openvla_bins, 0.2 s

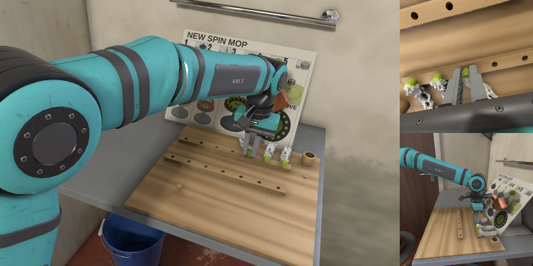R 139 49 844, -7 83 56, -93 -25 25, 13. Camera 545, 7 -83 -56

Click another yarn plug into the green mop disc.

130 107 114 128 143 137 1
